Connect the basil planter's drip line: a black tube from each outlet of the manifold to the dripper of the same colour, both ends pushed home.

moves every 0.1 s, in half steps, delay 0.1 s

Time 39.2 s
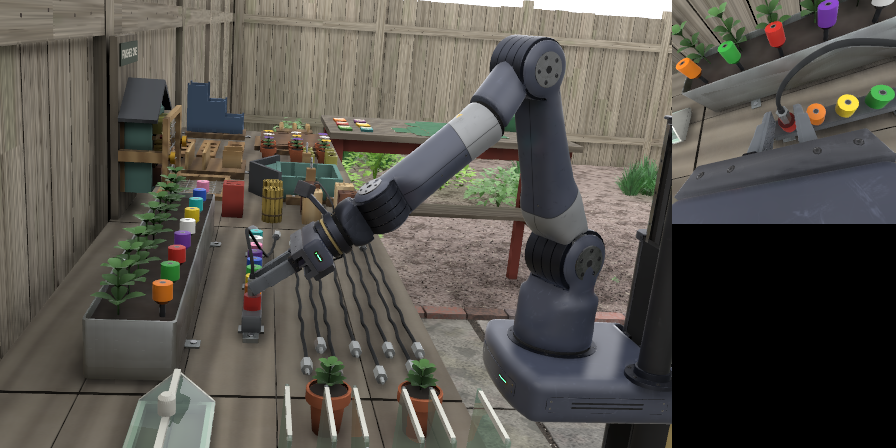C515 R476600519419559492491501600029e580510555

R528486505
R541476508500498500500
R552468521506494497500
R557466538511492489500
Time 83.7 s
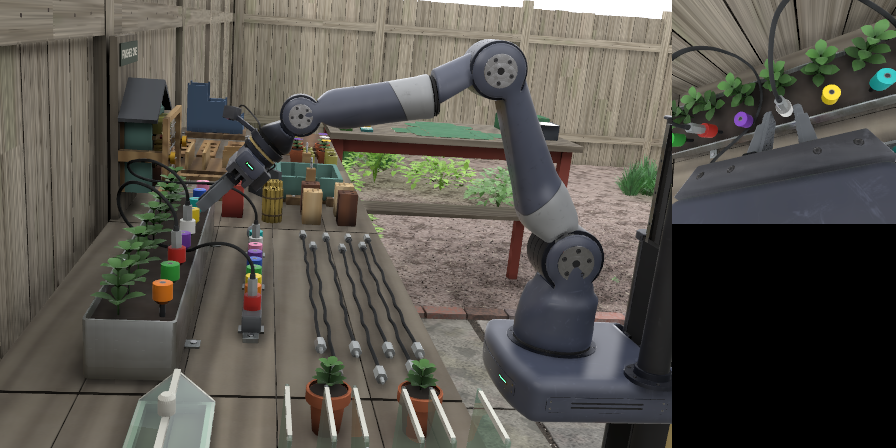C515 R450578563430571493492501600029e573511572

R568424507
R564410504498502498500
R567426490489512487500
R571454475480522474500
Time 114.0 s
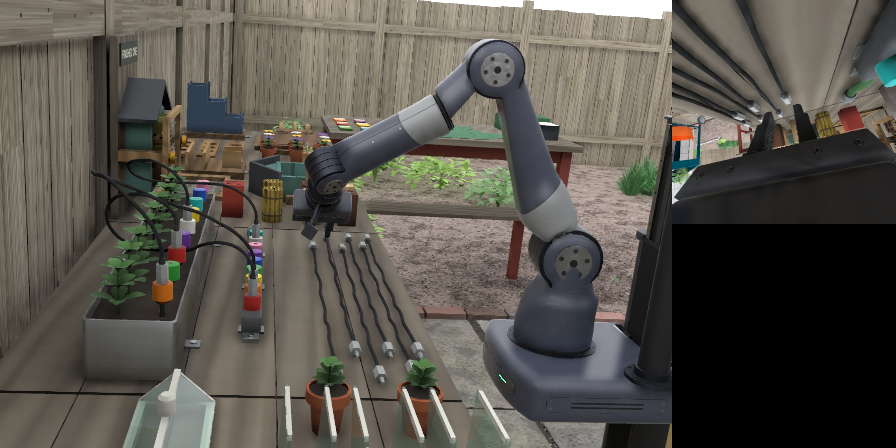C515 R498606619494571570400500491029e569513576

R490532537500496500500
R493530529
R498526520
R499520510
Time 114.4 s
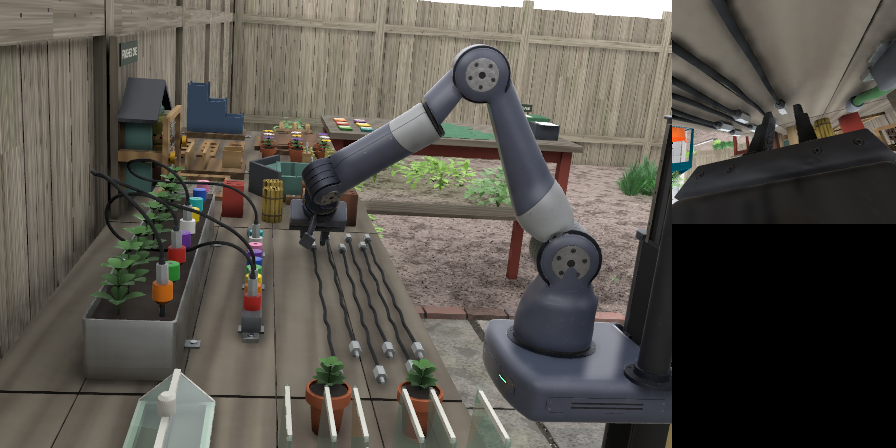C515 R496613627492571570401500489029e565516579

R500512504
R502504502
hold
R502502500500500502471
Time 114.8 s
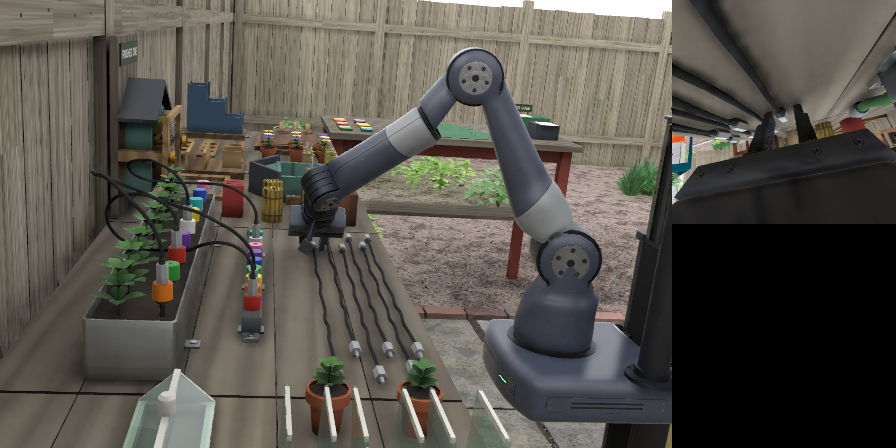C515 R496616628492571570401500489029e563517580

hold
hold
hold
hold
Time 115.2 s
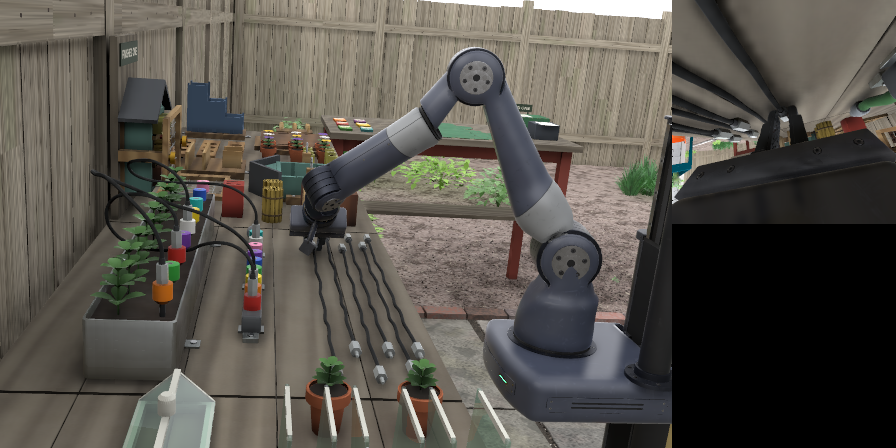C515 R496616628492570571401500489015e563517580

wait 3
R501480494
R501456486498500502500
R501436474491506507500
R497430466483514512500
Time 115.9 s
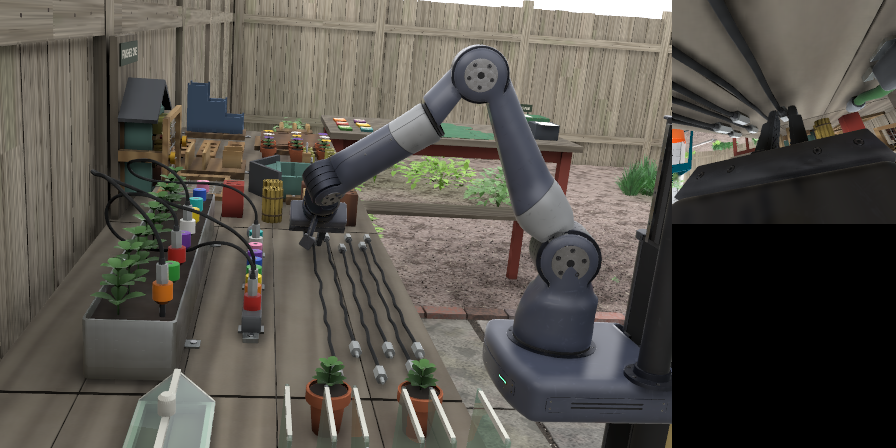C515 R496610626491571570401498489015e568514578

R494442461476522518500
R492460463472526523500
R489474465467528525500
R487478465465530527500
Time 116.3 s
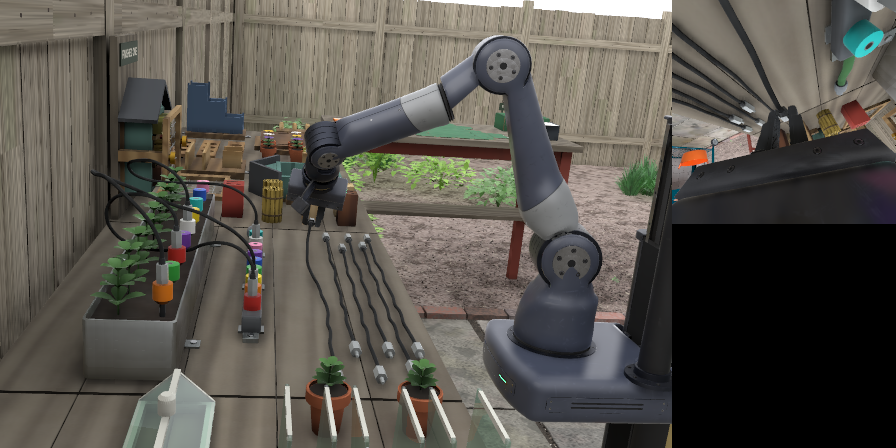C515 R494598618490582557402483508015e575510578

R485482466465532527500
R485486466465532527500
R485488466465532527500
R483486466465532529500
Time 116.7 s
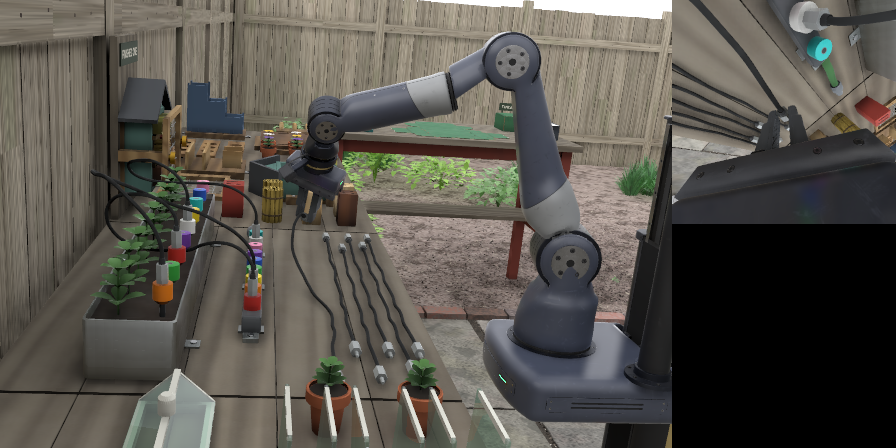C515 R491595611484592537413470538015e579509579

R483484466465530529500
R483486466465530529500
R481486466465532529500
R481484466463532529500
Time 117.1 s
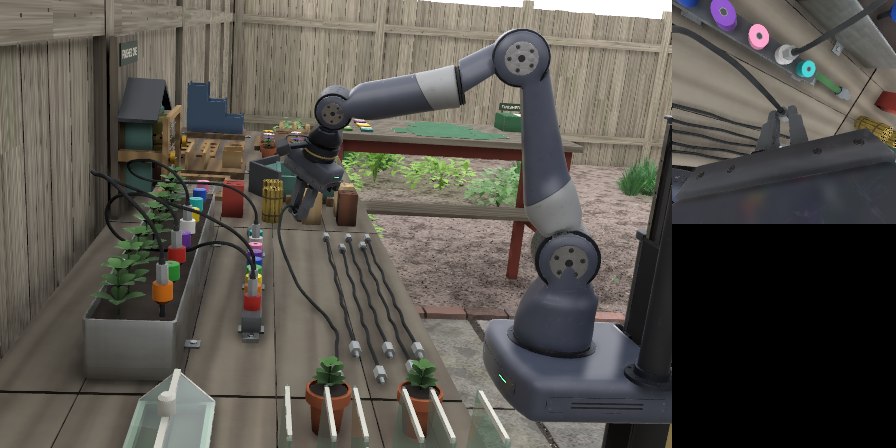C515 R487592604472594520429466562015e582507579

R481482466463532529500
R481482468465532529500
R481482468465532529500
R481484470465530527500
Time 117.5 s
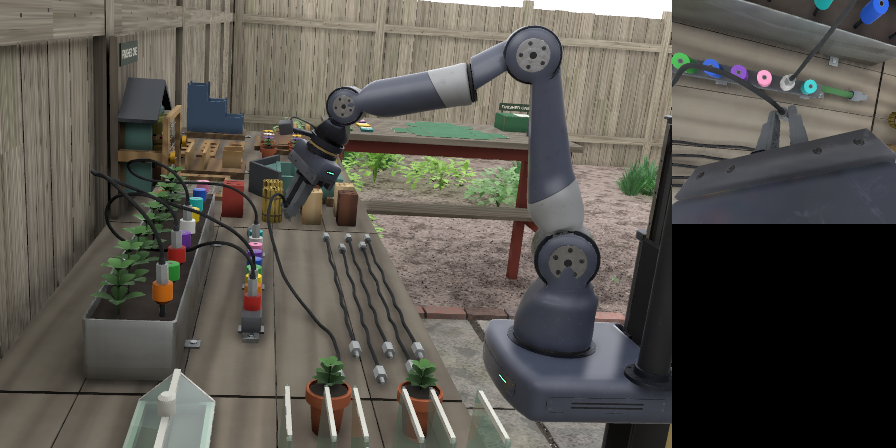C515 R483589597455589504455473585015e587506579

R479488472467528527500
R474494473469528525500
R466506475472526523500
R460520478476522520500
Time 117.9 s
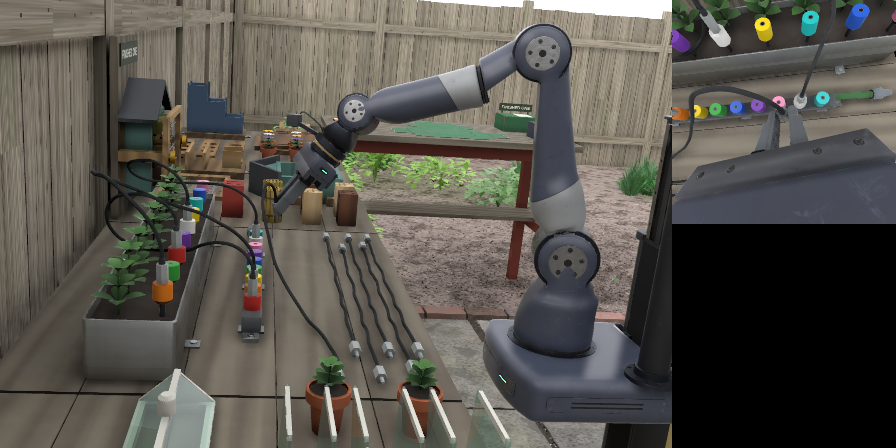C515 R478586590437578495480490597015e590505578

R465528487485512513500
R473530493493504505500
R484520496
hold
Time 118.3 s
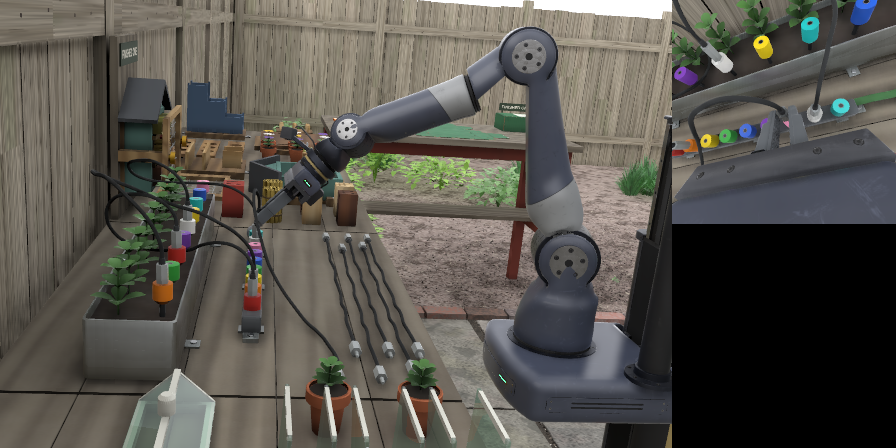C515 R470592587430571493491500600015e584507579

hold
hold
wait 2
R500500500
hold
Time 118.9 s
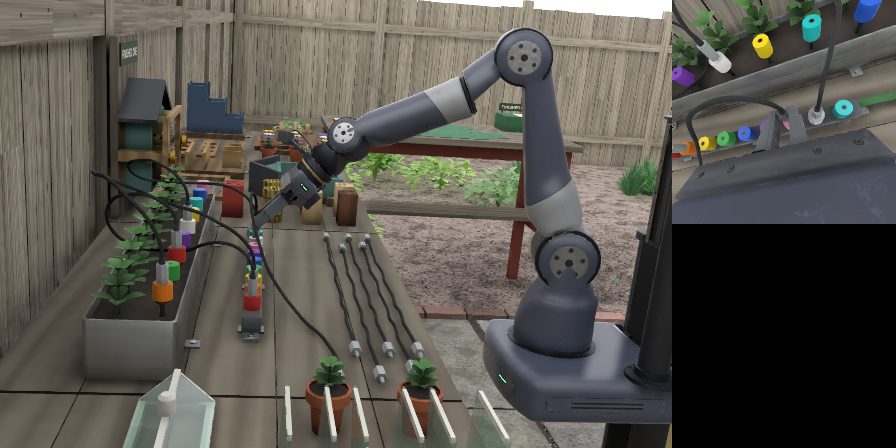C515 R469593587429571493491500600015e583507579

R500500500
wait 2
R502504502
R503510506500502498500
R503514506
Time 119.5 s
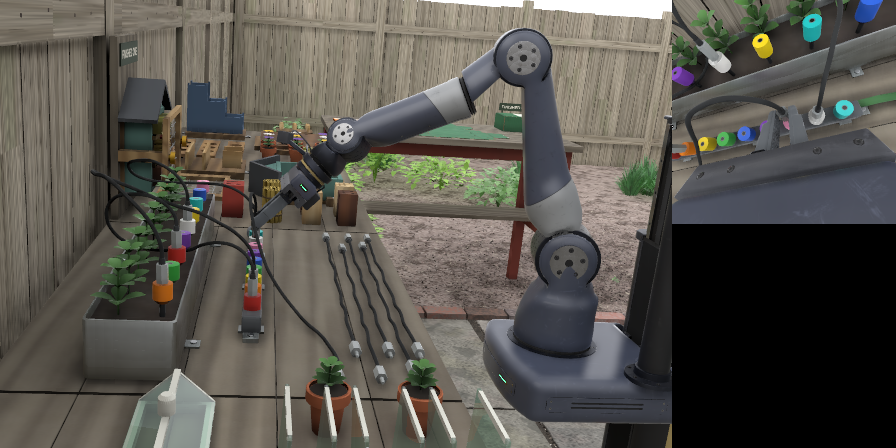C515 R469593587429571493491500600015e582507579

R502512502
R500512500
R500510500
R502510500
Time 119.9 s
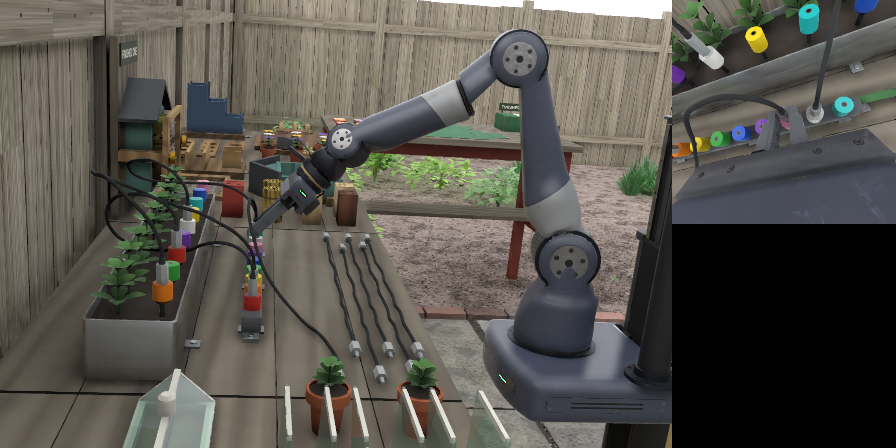C515 R469597587430571494492500600015e580508579

R502512500
R502516500
R500516500
hold
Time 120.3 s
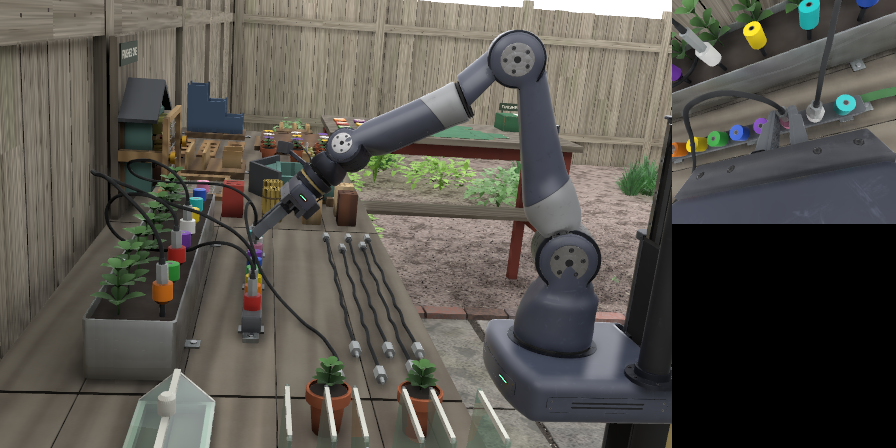C515 R469598587429570494492500600015e580508580

hold
hold
R500516500500500496500
R500524500501500494500
R498530502499500492500
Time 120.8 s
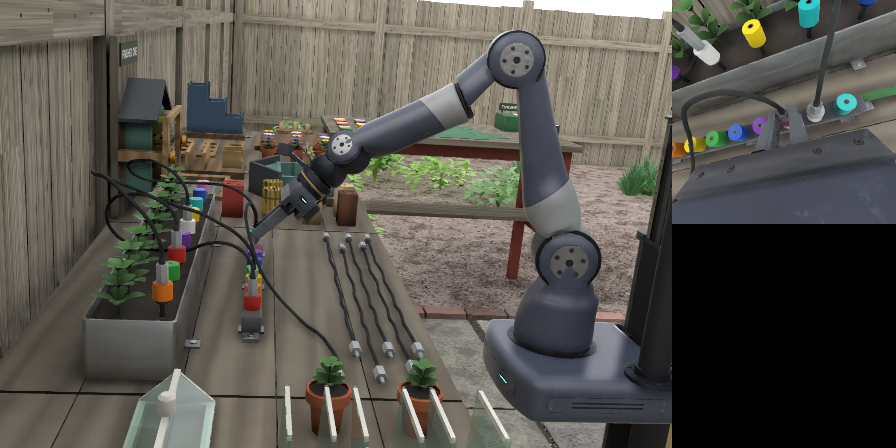C515 R469599587430571494492500600015e579508580

R498536502499500490500
R498542502501500490500
R498548500501500490500
R498554500501500488500
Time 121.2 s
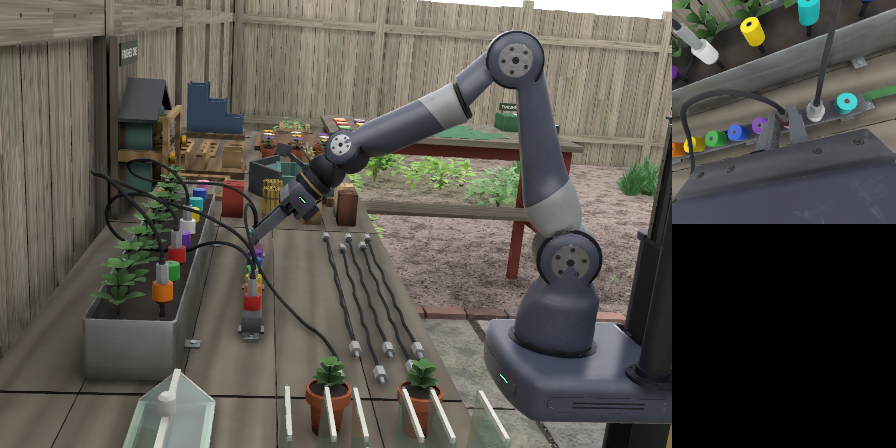C515 R469599587430572494492500600015e579509580

R498552502
R498552502499498486500
hold
R498542502501500490500
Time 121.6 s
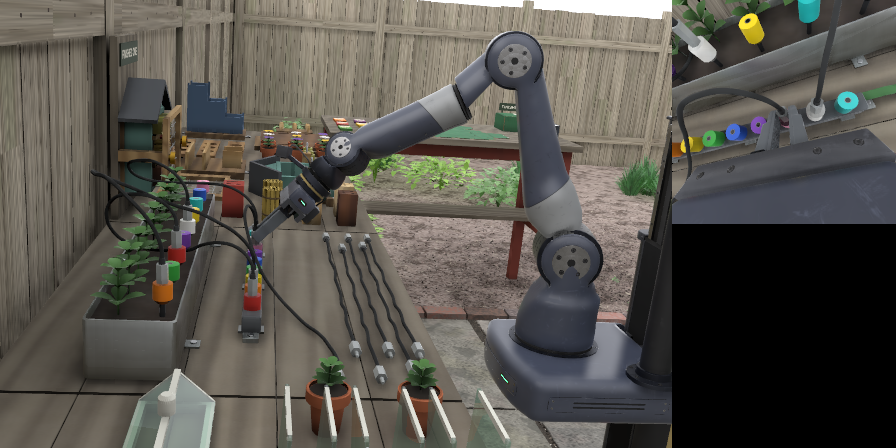C515 R469600587431572494492500600015e578509580

R498530502501500492500
R500520502501500494500
R500510502500500498500
R500504502
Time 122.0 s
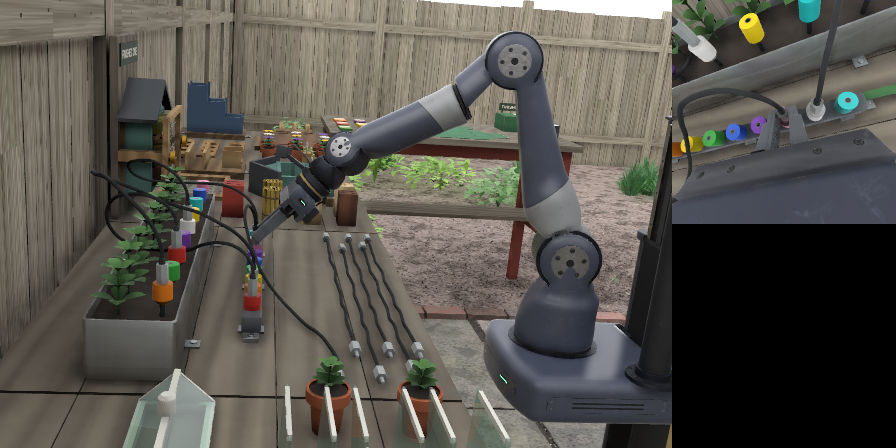C515 R469600587431572494492500600015e579509580

R500500502500500500500
hold
R500498502
hold
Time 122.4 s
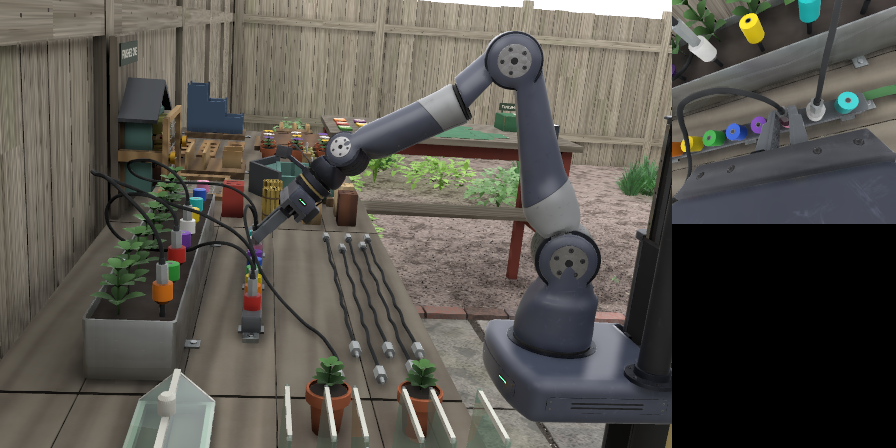C515 R469600587430572494492500600015e579509580

hold
R500500502500500502514
hold
hold
R504500500
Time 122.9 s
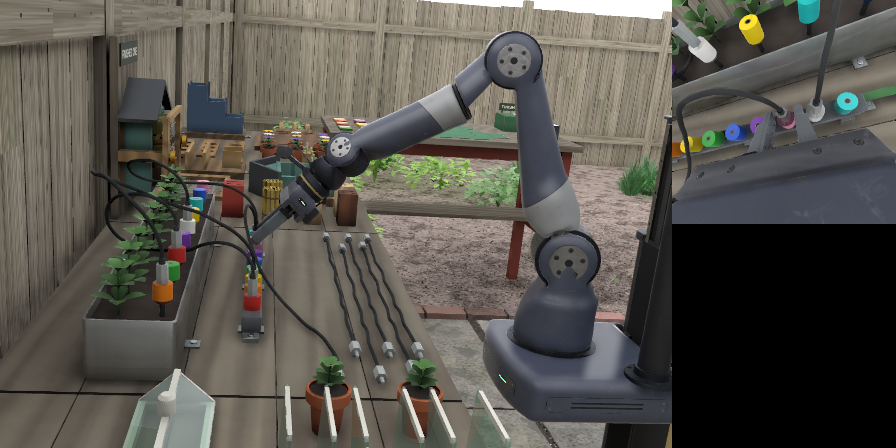C515 R469600588430571494492500600029e579509580

R508498501
R514492501
R528486503
R542478502498500500500
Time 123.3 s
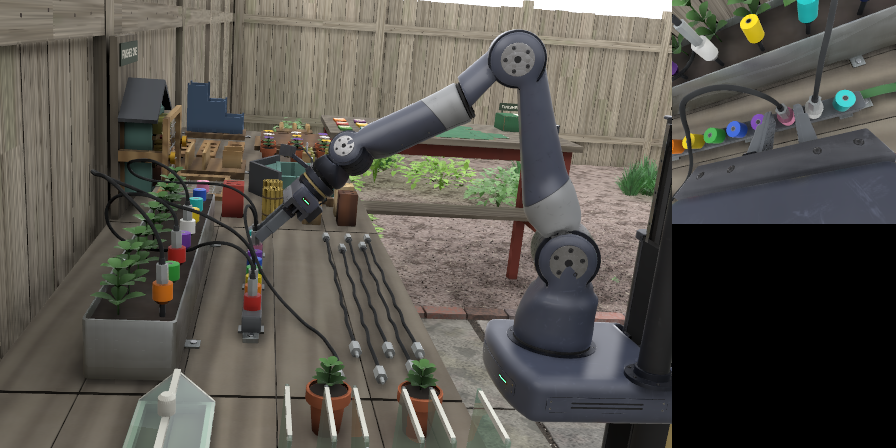C515 R471599588430571494492500600029e580508580

R557468494494506495500
R564464478489512489500
R555470451482520480500
R539478431475528471500
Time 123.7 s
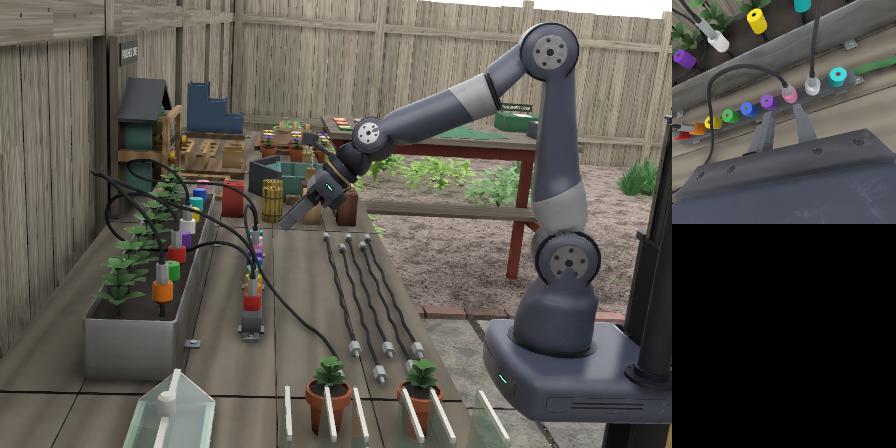C515 R485591582435576493501509600029e595504576

R527482424473532469500
R526482422471532469500
R528484420469532469500
R528484418469532469500
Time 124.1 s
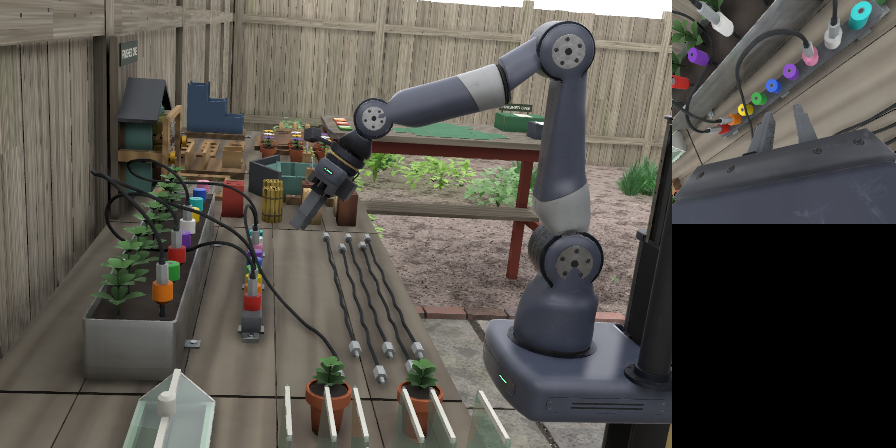C515 R490588567449586490525525594029e597503574

R526486416471532469500
R524490416469532469500
R524496418469532471500
R526498418469532471500
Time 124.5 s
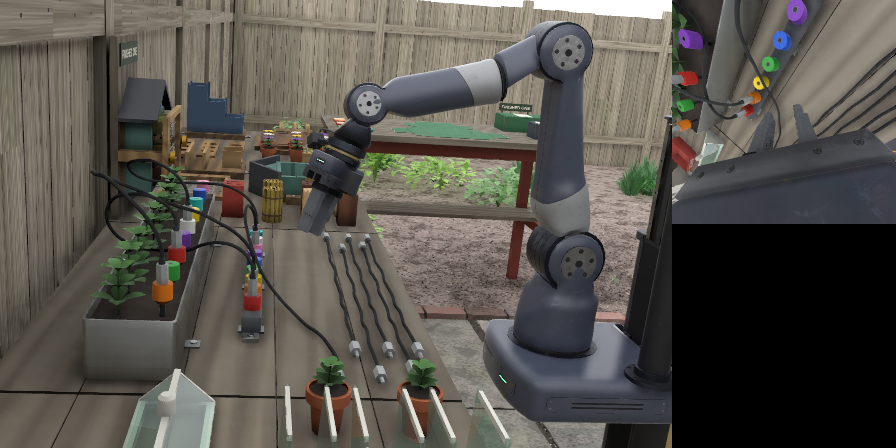C515 R495586549466592481553536577029e595504572

R526502418469532469500
R524506420471532469500
R524510420471532471500
R526514420469532471500
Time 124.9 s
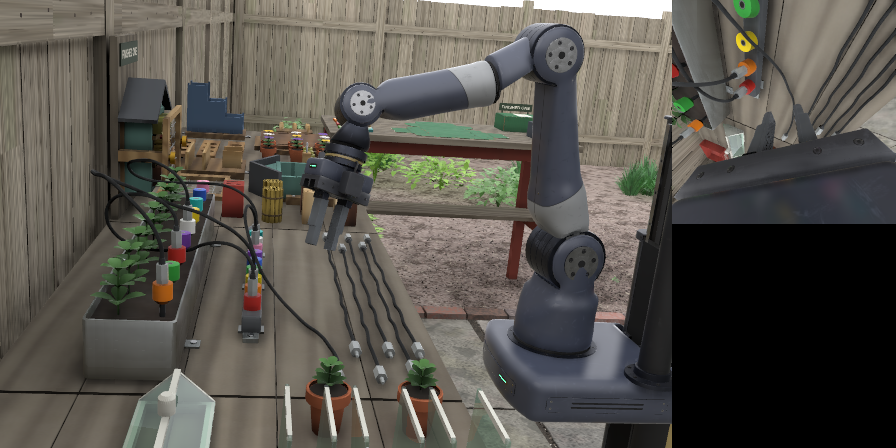C515 R501587528482592464580534548029e590505568

R526518422469532471500
R524520422469532471500
R522522422469530471500
R522524424469530469500
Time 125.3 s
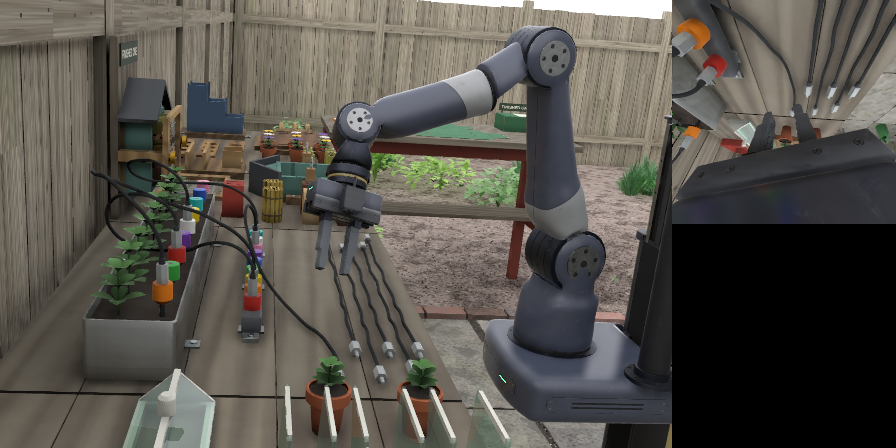C515 R506591513490585449594525523029e587506566

R522524424471532471500
R519526426472530473500
R515534431476524478500
R509544445483516484500
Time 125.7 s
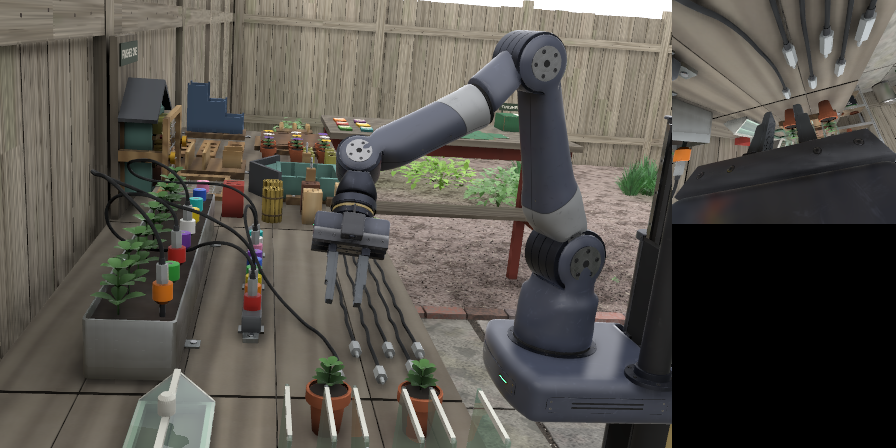C515 R510599494494573432600504495029e580509561

R505538464491508493500
R502526482496504498500
R501512494
hold
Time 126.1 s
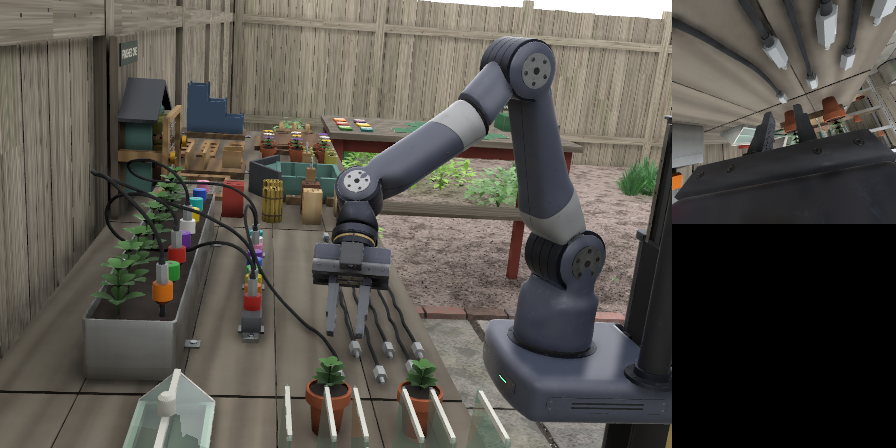C515 R511605488494571430600499490029e576511558

hold
hold
hold
R500498502
R500498504
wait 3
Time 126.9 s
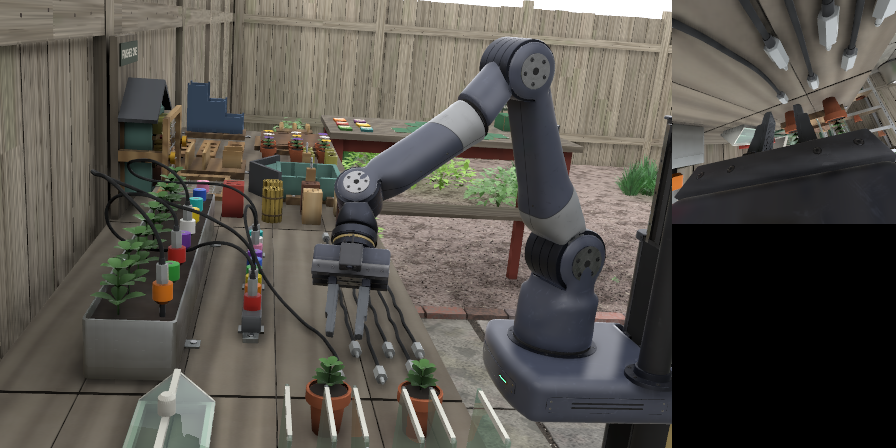C515 R511605489494571430600500491029e576511558

R499508490500496500500
R498520476500494500500
R497530468500492500500
R495532465500492502500
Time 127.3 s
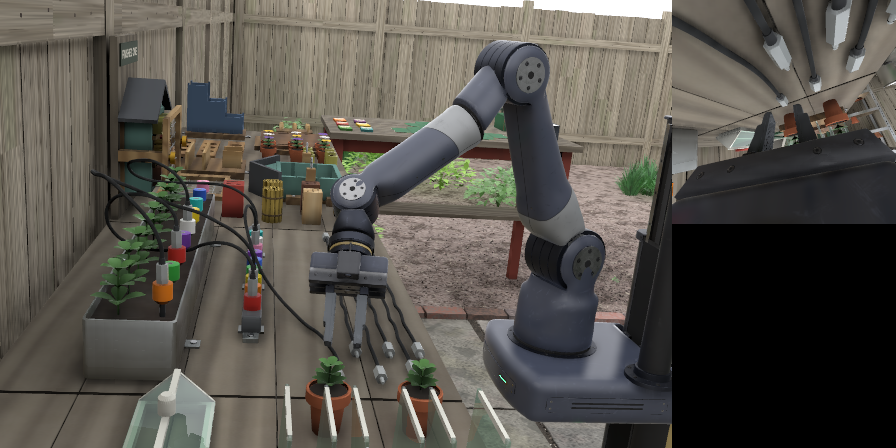C515 R510608485496571430600500494029e574513556

R497530472500494502500
R498526480
R501520490498498500500
R500514498
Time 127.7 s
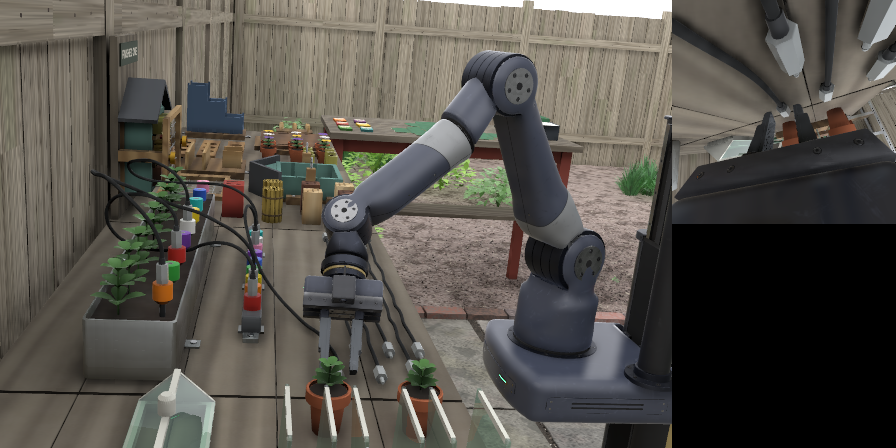C515 R509615479498571430600500498029e568517551

R500506502500500500500
hold
R502500502500500500471
hold
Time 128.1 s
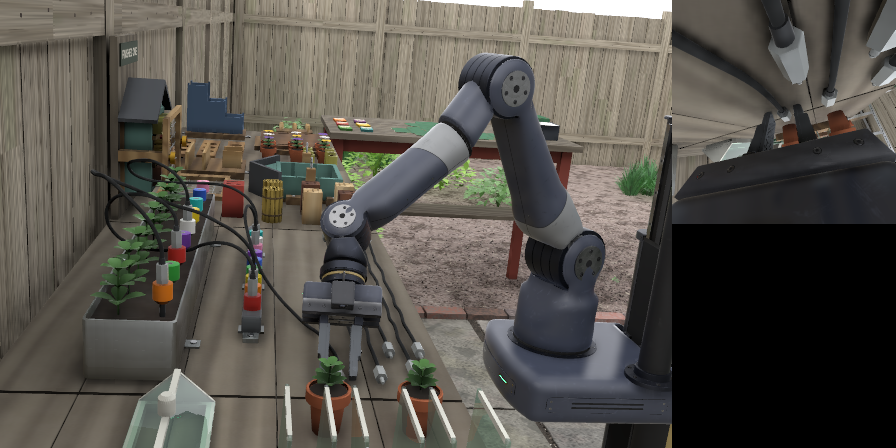C515 R509616479499571429600500498029e567518550

hold
hold
hold
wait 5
R503480512
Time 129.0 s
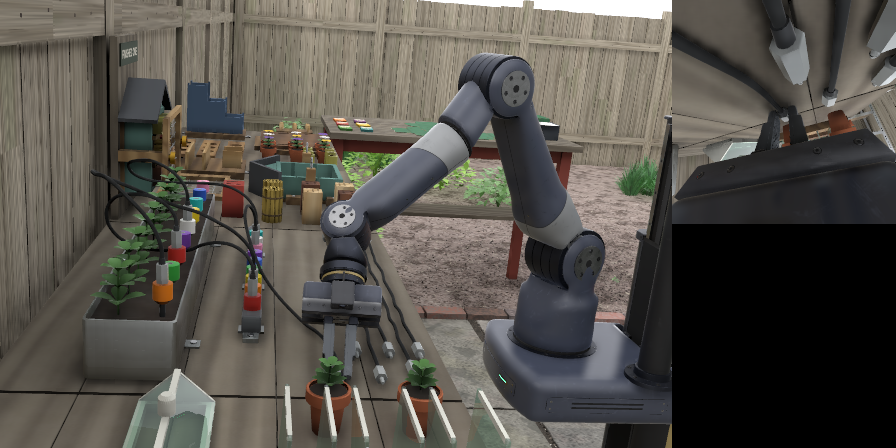C515 R509616479499571429600500498015e567518550

R503456526
R500434542502500502500
R499426552506496505500
R493420568511490509500
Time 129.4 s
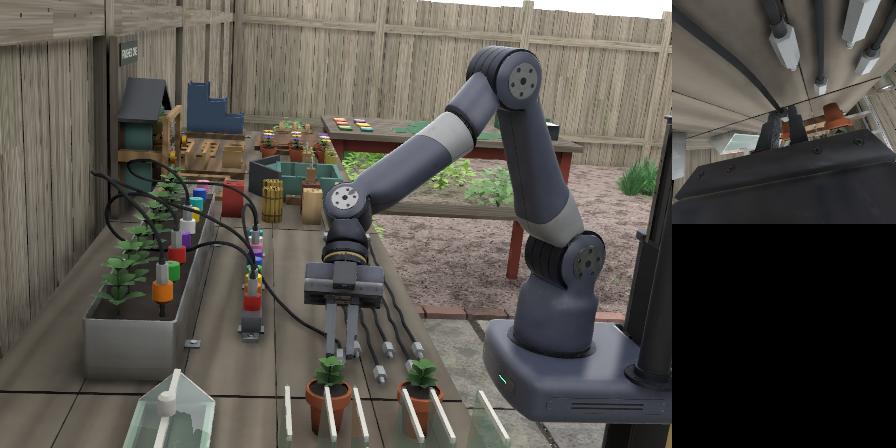C515 R509606485498571430600501499015e574513557

R488420581517484516500
R482422597522478522500
R477426608530472527500
R473426612533468529500
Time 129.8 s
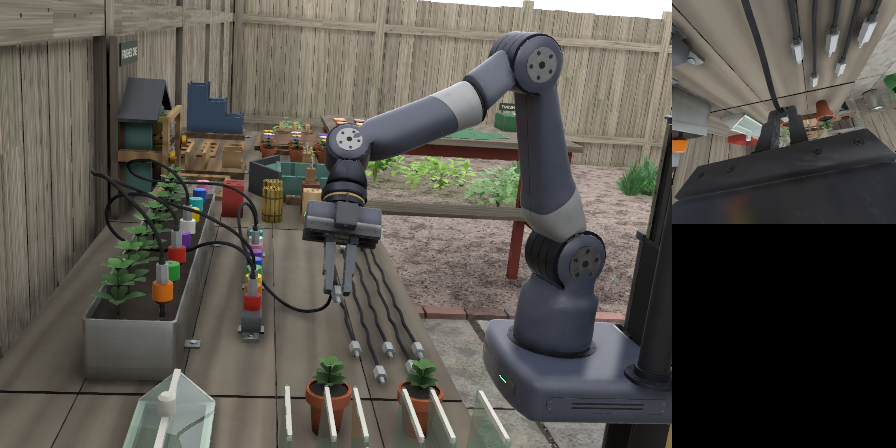C515 R506589504497580440598514513015e583507565

R471428612533468531500
R469428614533470531500
R469426612533470531500
R469424614533468531500
